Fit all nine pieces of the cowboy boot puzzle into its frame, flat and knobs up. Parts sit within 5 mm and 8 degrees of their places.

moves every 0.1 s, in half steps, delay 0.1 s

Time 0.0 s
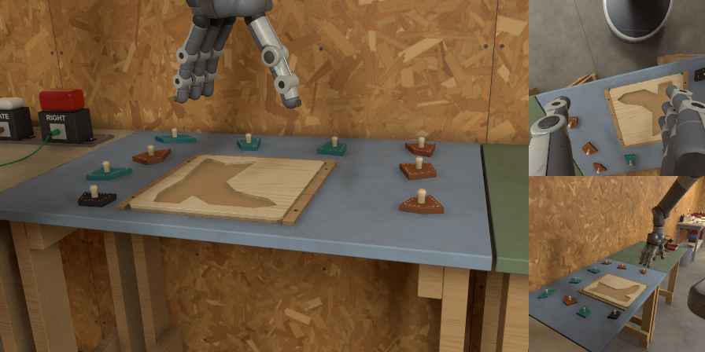C518 R487535457500600500418500558152t500408676i530590678m500590678r470590678e424403413

hold
Ri500503499r500503499
Ri500513494r500513494
Ri500520490r500520490
Ri500527483r500527483
Ri500521485r500521485
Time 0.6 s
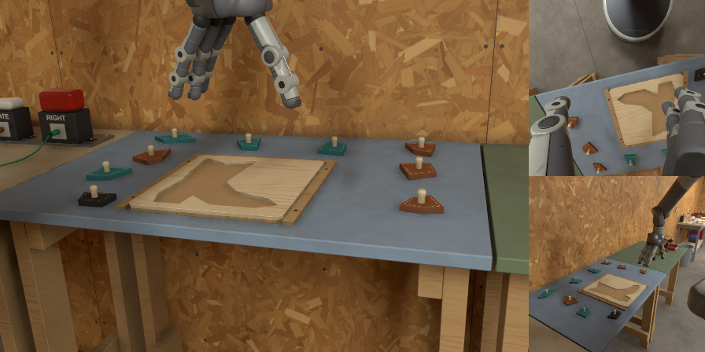C518 R487535457500600500418500558152t500408676i530606671m500590678r470606671e424403413

Ri500514489r500514489
Ri500507494r500507494
hold
Rt500501500m500499500
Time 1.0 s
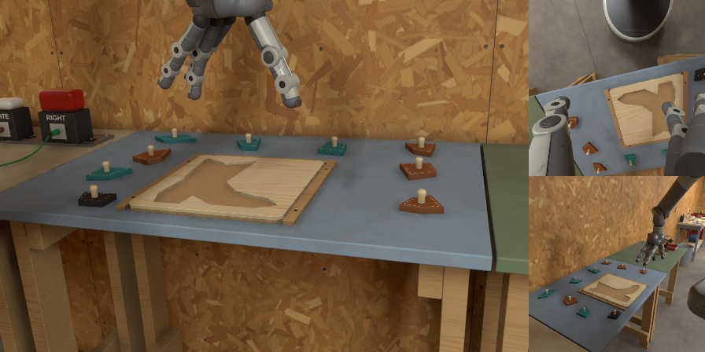C518 R487535457500600500418500558152t500407676i530624657m500590678r470624657e424403413

Rt500509500m500491500
R500502500t500512500m500488500
Rt500511499m500489499
Rt500509499m500490499
Rt500507500m500489500
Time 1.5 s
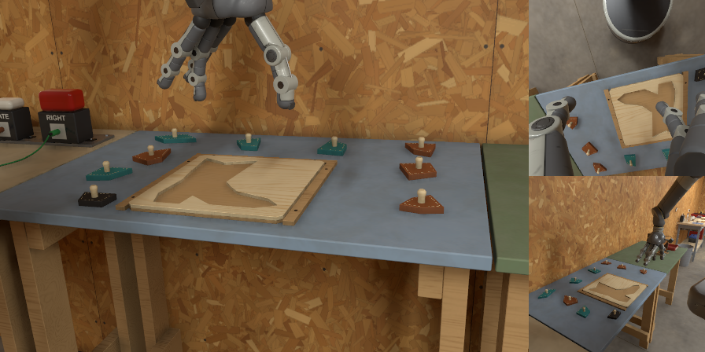C518 R487535457500600500418500558136t500419676i530624657m500578678r470624657e425403413

Rt500507500m500488500
Rt500507500m500488500
Rt500507500m500488500
Rt500508500m500488500 B503500496
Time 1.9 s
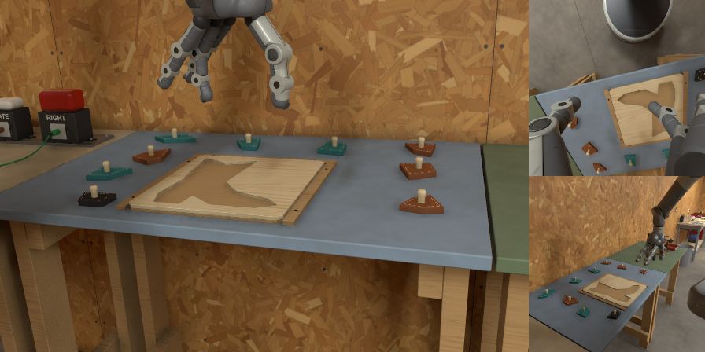C518 R487535457500600500418500558113t500427676i530624657m500564678r470624657e425403413

Rt500508499m500488500 B510500484
Rt500509500m500488500 B520499468
R504504500t500509500m500488500 B529499453
Rt500510500m500488500 B537498443
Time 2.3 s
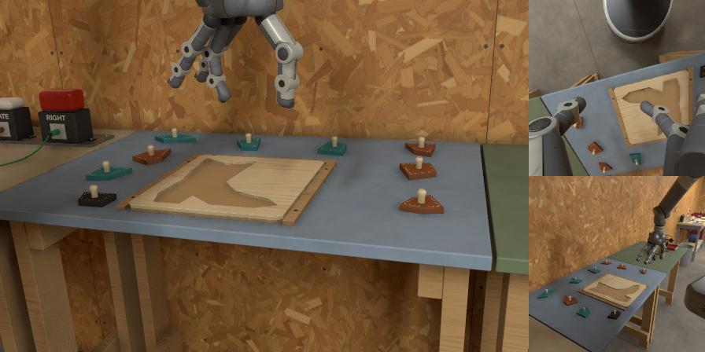C518 R493535455501600500421500562090t500436676i530624657m500549678r470624657e429403414

R502500500t500510500m500488500 B541498436
Rt500510500m500495500 B542497434
R502500498t500510500m500495500 B541498436
Rt500511500m500496500 B537498444
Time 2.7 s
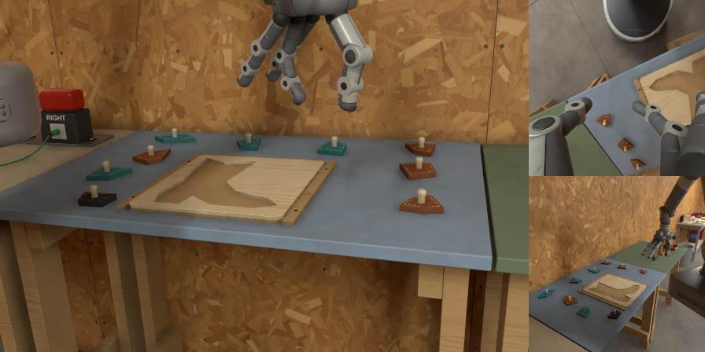C518 R519535445500600500434500576066t500447676i530624657m500536678r470624657e448403417

Rt500512500 B529499454
R496498500t500512500 B520499468
Rt500503499m500494499 B510499484
R496498502t500502500m500499500
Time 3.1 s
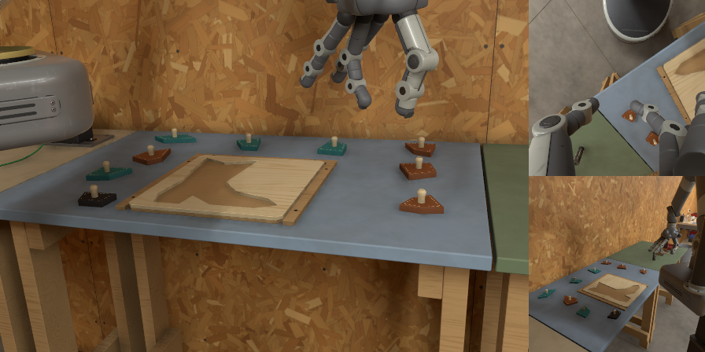C518 R537535435500600500446500584050t500459676i530624657m500533678r470624657e462403417

Rt500504499m500496499
Rt500513498i500495504m500485496r500495504
Rt500504500i500501500m500502500r500501500
hold
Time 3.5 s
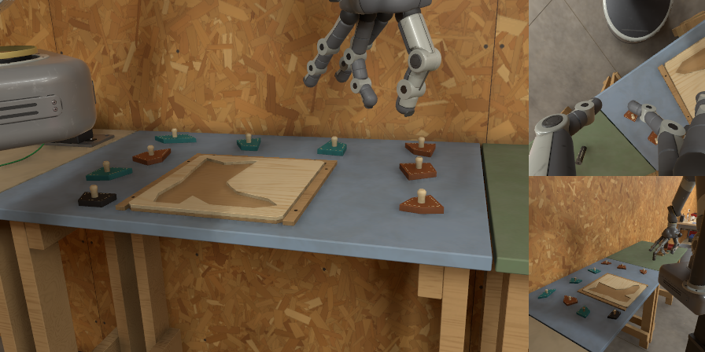C518 R537535435500600500447500585038t500465675i530623658m500526677r470623658e462403417

hold
Rm500504501
hold
hold
R504508506500506500500
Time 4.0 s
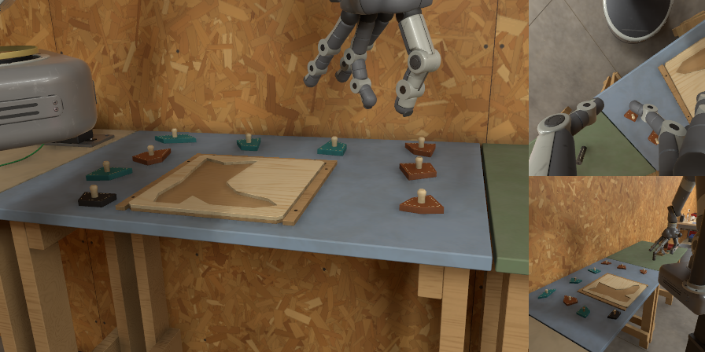C518 R537535435500600500447500585042t500466676i530625656m500532678r470625656e462403417

R510518516500514500500
R525540539502534500500
R539560563502558502500
R552574583504574502500
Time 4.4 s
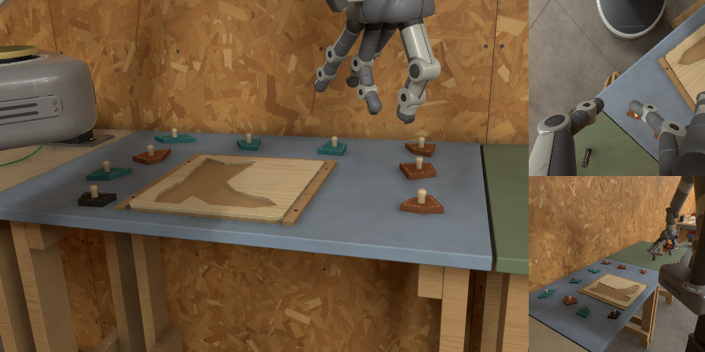C518 R540539439500600501459499591043t500466676i530625656m500532678r470625656e467406420

R560578593504584500500
R560578597504590498500
R558576597504588496500
R554574587504578496500
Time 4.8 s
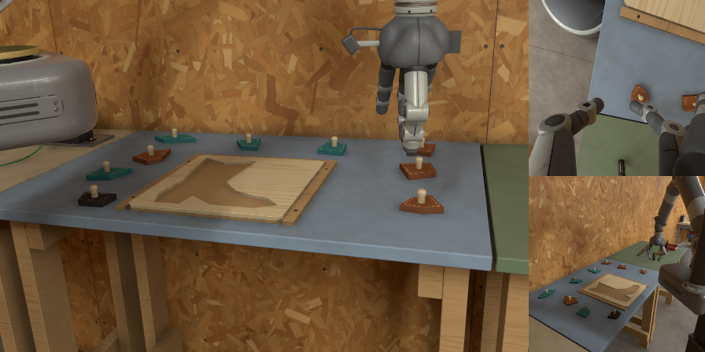C518 R552556458499600503520497598043t500466676i530625656m500532678r470625656e481422436

R546568573504564496500
R529546547504542496500e511550546
R515524524504522496500
R506508508502508496500
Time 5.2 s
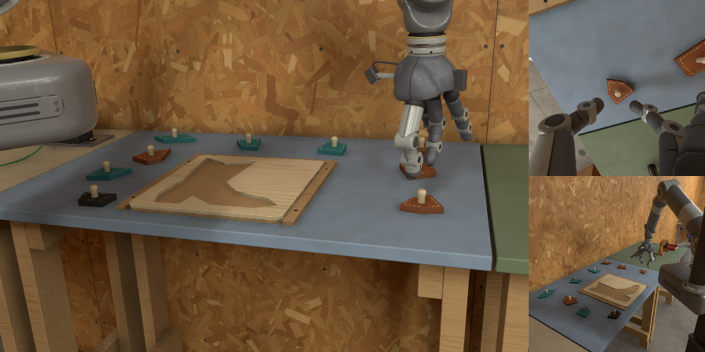C518 R562571474502600504564496577043t500466676i530625656m500532678r470625656e487438451

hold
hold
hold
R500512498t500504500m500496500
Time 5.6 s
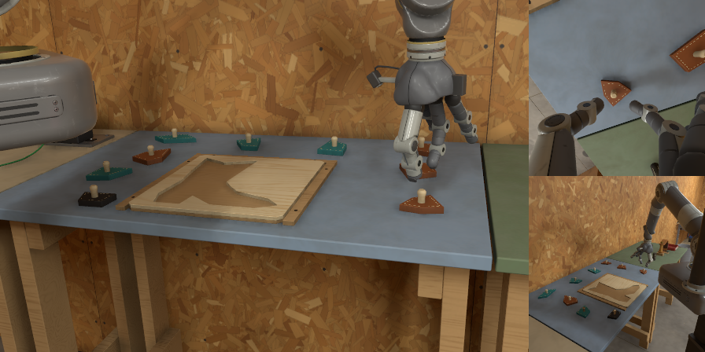C518 R563572475504600504566494575043t500466676i530625656m500532678r470625656e487439452

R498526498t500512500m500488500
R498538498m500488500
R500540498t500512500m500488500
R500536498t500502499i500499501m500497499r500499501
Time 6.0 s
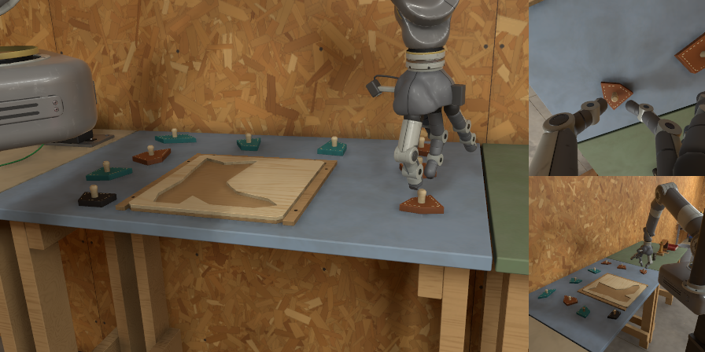C518 R562577475504600504566494575026t500474676i530625656m500523678r470625656e489441452

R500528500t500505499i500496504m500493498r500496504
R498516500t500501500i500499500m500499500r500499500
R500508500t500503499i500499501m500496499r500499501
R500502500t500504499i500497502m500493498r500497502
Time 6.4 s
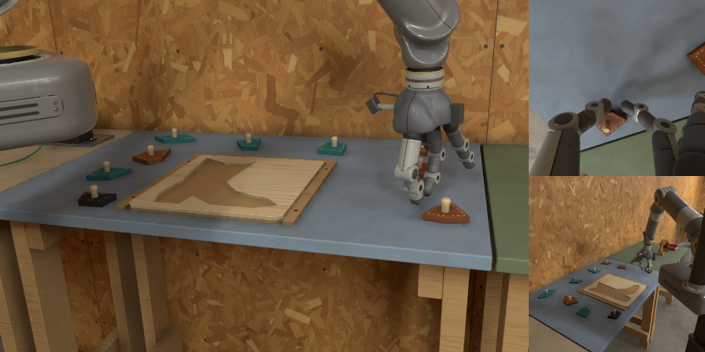C518 R562583475504600504566494575013t500479675i530623658m500516677r470623658e491445453

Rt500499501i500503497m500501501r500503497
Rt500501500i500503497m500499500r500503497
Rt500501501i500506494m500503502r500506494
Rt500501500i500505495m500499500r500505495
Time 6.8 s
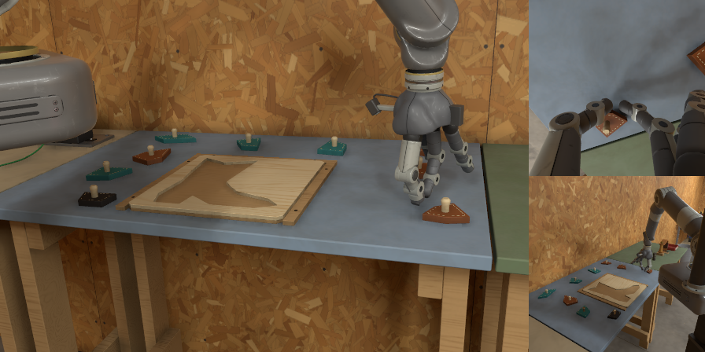C518 R562584475504600504566494575010t500481675i530619662m500515678r470619662e491445453

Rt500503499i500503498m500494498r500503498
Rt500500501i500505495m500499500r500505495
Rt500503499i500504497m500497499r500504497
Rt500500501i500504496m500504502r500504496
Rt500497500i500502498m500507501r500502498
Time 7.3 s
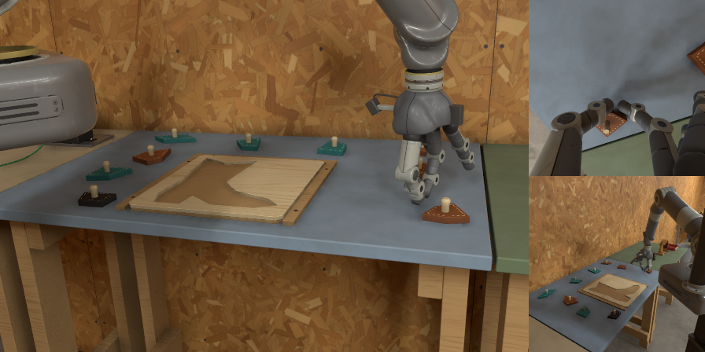C518 R562584475504600504566494575005t500483675i530623658m500511677r470623658e491445453

R500498500t500487500m500516501
R500496500t500483500m500518500
R500488500
R500480500m500507500
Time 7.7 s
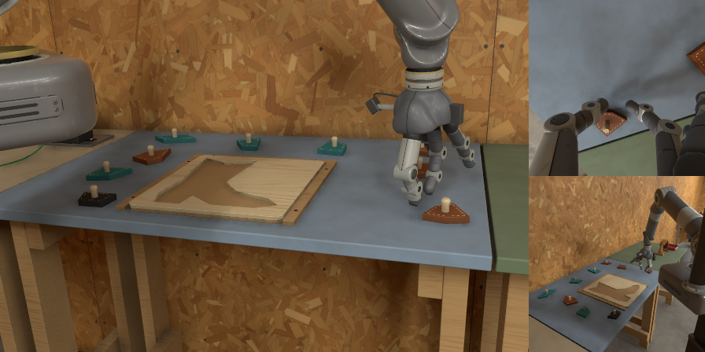C518 R562583475504600504566494575033t500471676i530624657m500528678r470624657e491445453

R500470500
R500464500
R500466500
R500476500
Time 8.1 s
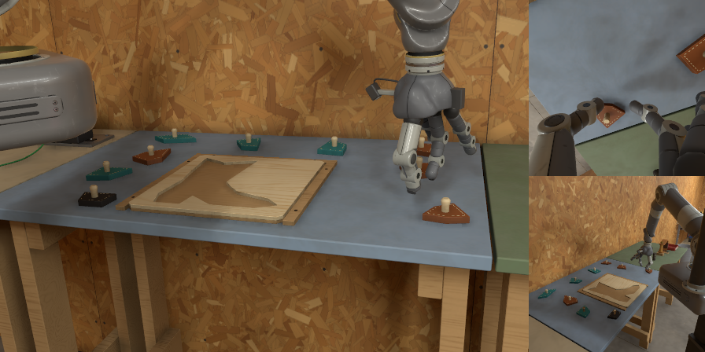C518 R562576475504600505566494575043t500466676i530624657m500532678r470624657e489441452

R500488500
R500494500
hold
hold
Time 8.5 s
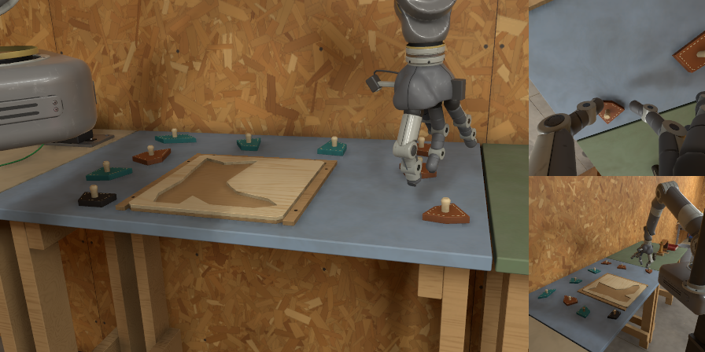C518 R562573475504600504566494575043t500466676i530624657m500532678r470624657e488439452

R506502492
R512502480
R523500461
R531498449
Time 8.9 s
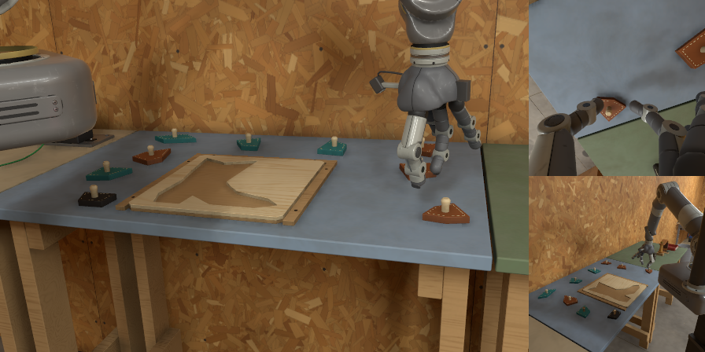C518 R564574472504600504566494575043t500466676i530624657m500532678r470624657e489439451

R525500455
R515500474500502500500
R508500490
R502500496500500500500
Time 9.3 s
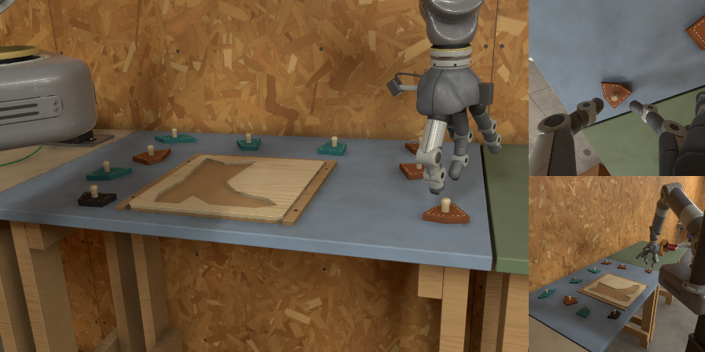C518 R569574464504600505567494574043t500466676i530624657m500532678r470624657e492440446

hold
hold
R500510500t500504500m500496500
R500522500t500511500m500489500
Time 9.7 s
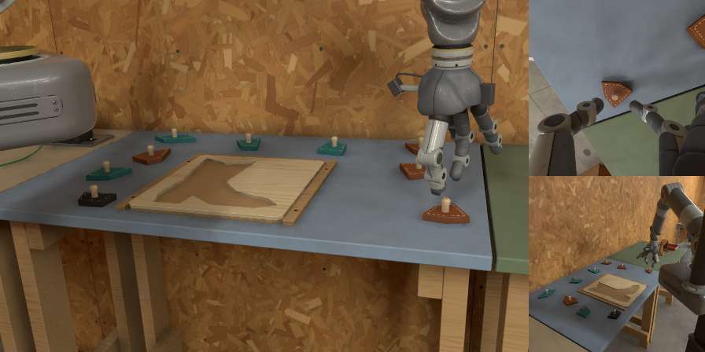C518 R569574463504600505567494574043t500466676i530624657m500532678r470624657e492440445

R500532500t500511500m500489500
R500534500t500511500m500488500
R500530500t500501500m500499500
R500524500t500504499i500497503m500494498r500497503
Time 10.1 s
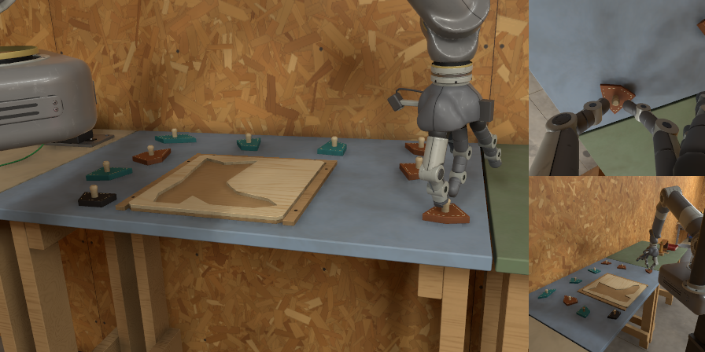C518 R569581463504600504567494574019t500477676i530624657m500519678r470624657e495444446

R500514500t500504500i500501500m500496500r500501500
R500506500
Rt500504501i500501499r500501499
Rt500500499m500499499
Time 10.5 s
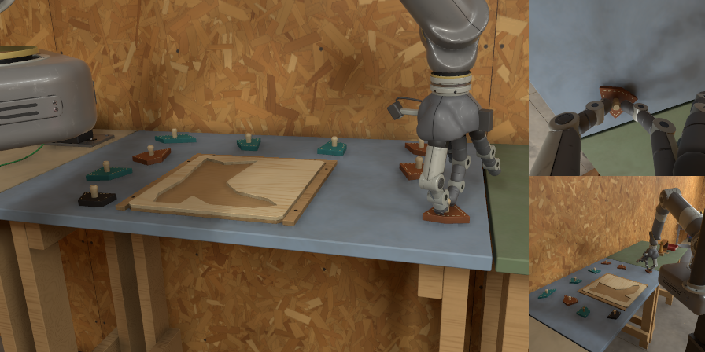C518 R569584463504600505567494574013t500480676i530624658m500516678r470624658e496447446

Rt500502498i500499501m500494497r500499501
Rt500505498i500495504m500490496r500495504
R500498500t500506498i500492507m500490496r500492507
R498490500i500492507m500491497r500492507
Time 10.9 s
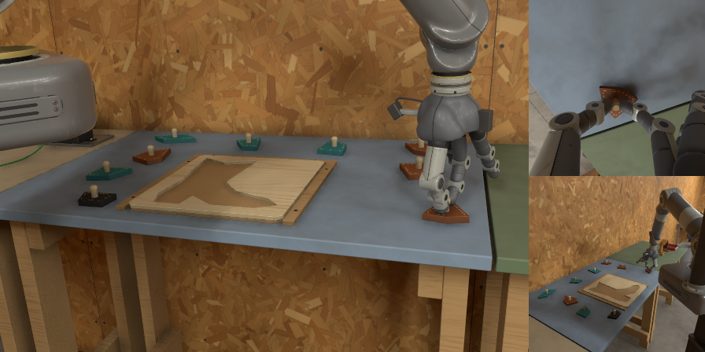C518 R569584463504600505567494574011t500480675i530620662m500514677r470620662e496447446

R494478502500496500500t500506498i500492506r500492506
R480456504500482500500i500493505r500493505e478464500
R462440509500466500500e468444495
R438448515500444500500i500499500m500491497r500499500
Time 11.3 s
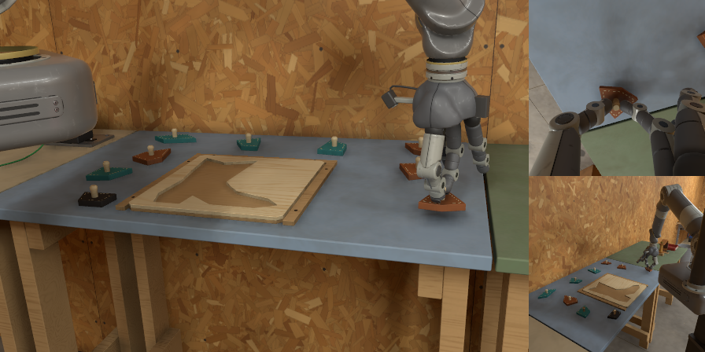C518 R567578464504600505562494578010t500481675i530609670m500514677r470609670e493442446

R418468520498424500500
R406486522498414500500
R403494526500412502500
R401498524500410502500
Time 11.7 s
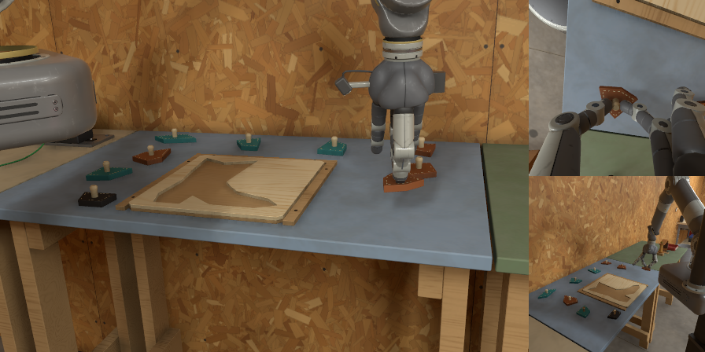C518 R548570469501600506504494600010t500481675i530602674m500514677r470602674e486429441

R403500524498410500500
R403502524498410500500
R403500526500412502500
R403500524500412502500
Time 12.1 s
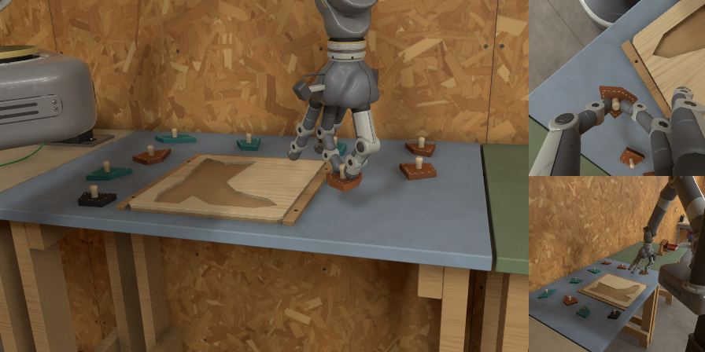C518 R526570474498600504439495579010t500481675i530602674m500514677r470602674e481422437

R405500524500412500500
R403500526500410500500e476484507
R405500524500414502500e476486511
R414504520500422502500e482492512
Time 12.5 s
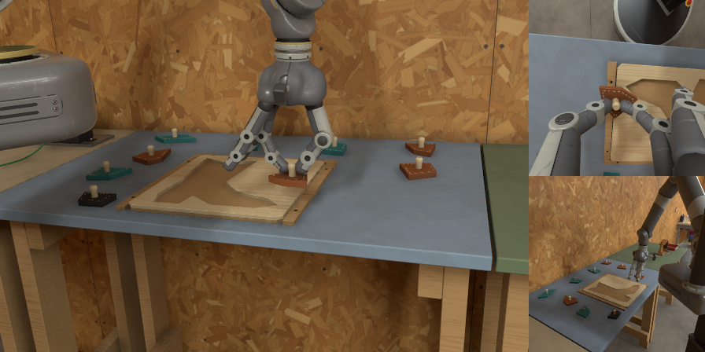C518 R504570480496600502402495522010t500481675i530602674m500514677r470602674e476417437

R428510518500434500500e488498514
R452522513500458500500
R474532507500480502500
R492528502500494502500
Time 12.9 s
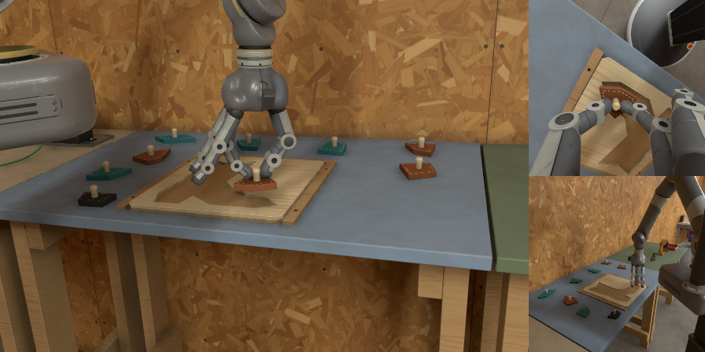C518 R490574483495600500402495479010t500481675i530602674m500514677r470602674e473417441

R500518500
R500506500500500500500
R500502500
hold
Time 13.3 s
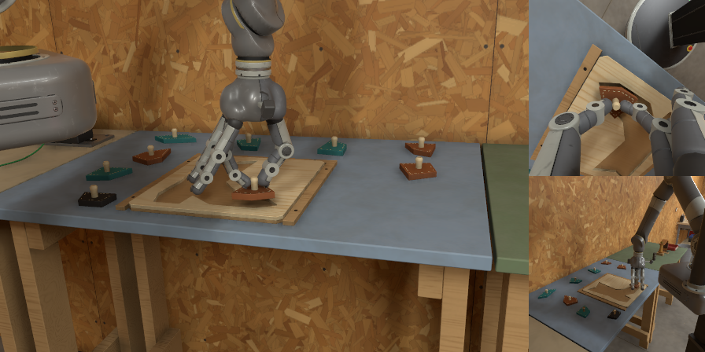C518 R490577483495600500403495478010t500481675i530602674m500514677r470602674e475420443

hold
R500502500
R500506500
R500514500
R500518500500498500500
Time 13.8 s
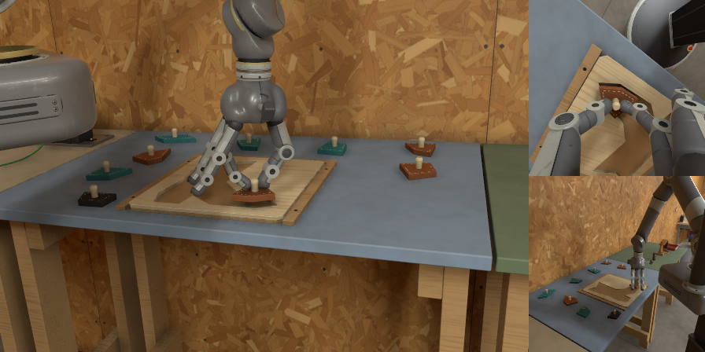C518 R490578483495600500403495478010t500481675i530602674m500514677r470602674e475420444

R502516498
R502512498
R502506498
R504504500
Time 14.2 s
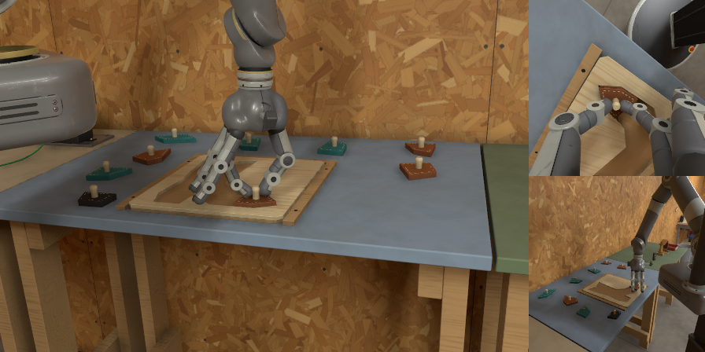C518 R490582483494600499403494477010t500481675i530602674m500514677r470602674e477423445

hold
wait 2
Rt500503499i500503498m500495498r500503498
R500498500t500501500i500501500m500499500r500501500
Rt500498500m500502500
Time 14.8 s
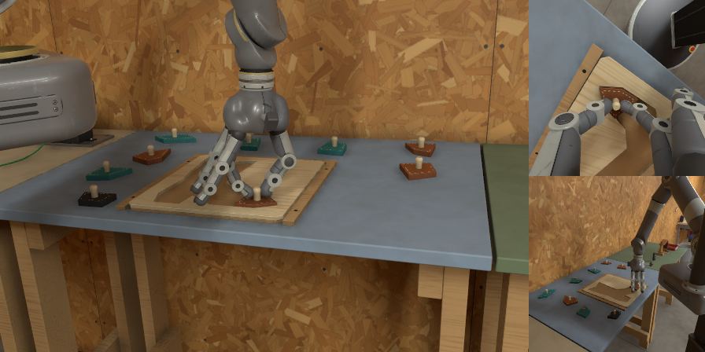C518 R491582483495600499403495477011t500480675i530601674m500515677r470601674e478423445

Rt500497500i500501499m500503500r500501499
Rt500496500m500504500
Rt500496500m500504500
Ri500512493m500505500r500512493
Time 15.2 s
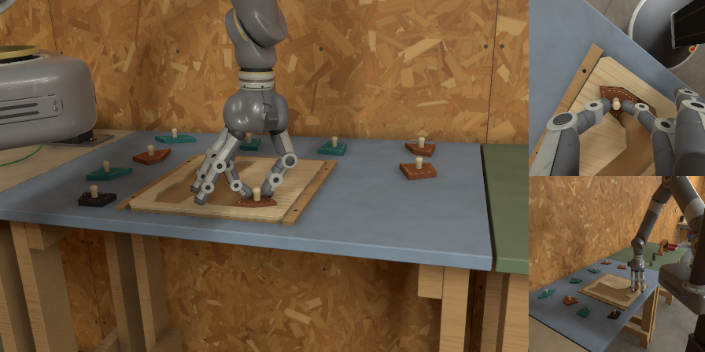C518 R491582483495600499403495477018t500477675i530602674m500518678r470602674e477423445

R500498500t500497500i500515490m500505500r500515490
R500490498t500490500i500514490m500512500r500514490
R498478498i500512491r500512491
R498460500i500509493r500509493
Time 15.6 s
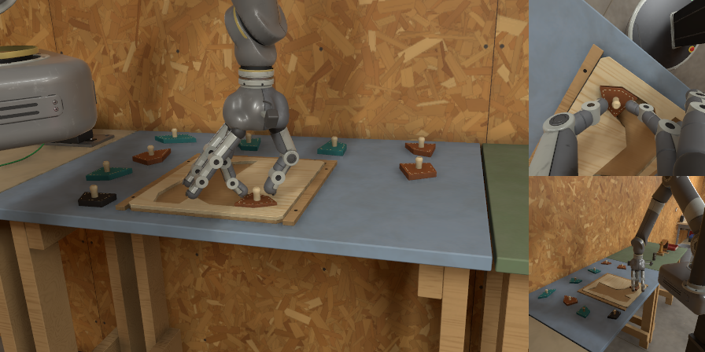C518 R491580483495600500403495477033t500471675i530616664m500527678r470616664e477422445

R494450502
R474460507500502500500i500503497r500503497
R450478511
R414492520498502500500i500503497r500503497
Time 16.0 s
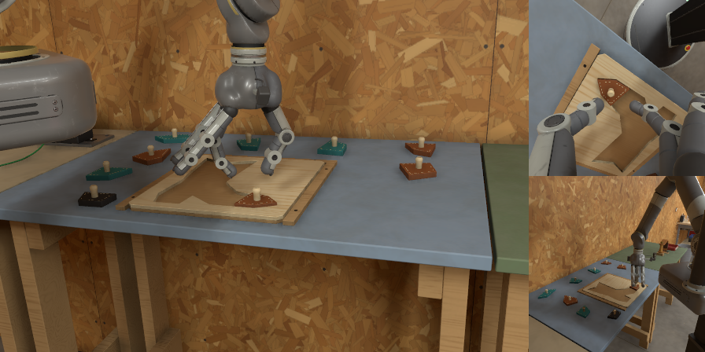C518 R486572484495600500403495478043t500466675i530622660m500532678r470622660e472416440

R387498527i500504496r500504496
R371500529500504500500
R367500529500504502500i500505496r500505496
R369500529500504502500i500503497r500503497e425490544
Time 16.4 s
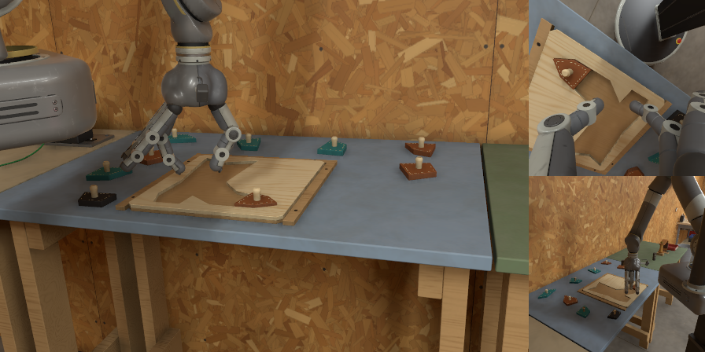C518 R461571489495600499402495480043t500466675i530622660m500532678r470622660e460412448

R369500531500504502500
R365500531500504502500
R369500529
R383506527500502500500
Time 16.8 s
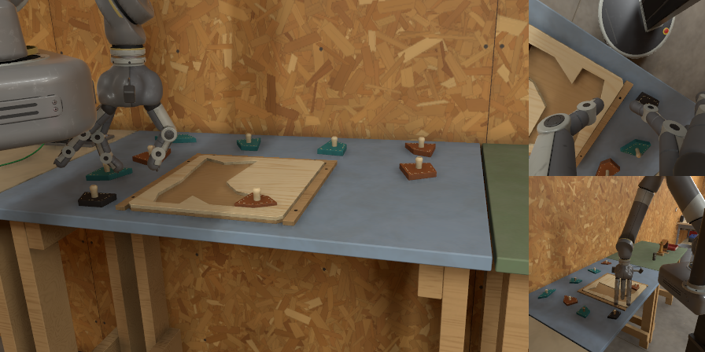C518 R431571496494600499401494484043t500466675i530624657m500532678r470624657e442411457

R402510522500502502500
R436512513500502502500
R470510507
R490504502
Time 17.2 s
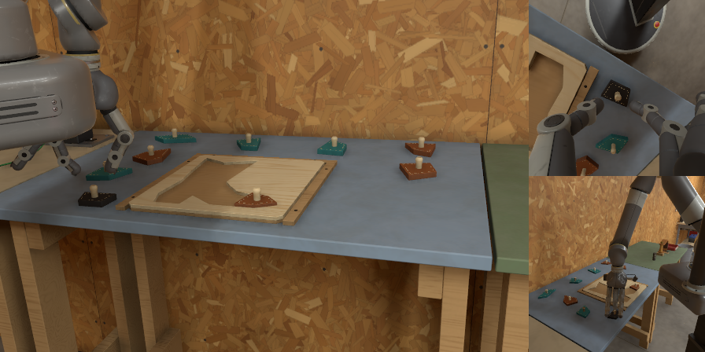C518 R413573500495600499401495485043t500466675i530624657m500532678r470624657e429413464

hold
hold
hold
R500510500t500508500m500493500
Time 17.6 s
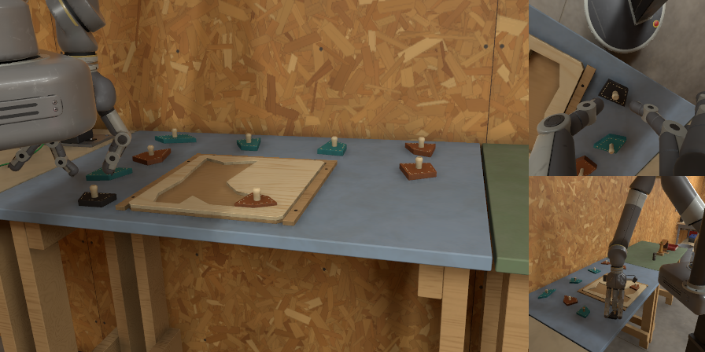C518 R412573500494600499401494485043t500466675i530624657m500532678r470624657e428413465

R500522500t500511500m500489500
R500532500t500511500m500489500
R500534500t500511500m500489500
R500530500t500502500i500499501m500497500r500499501
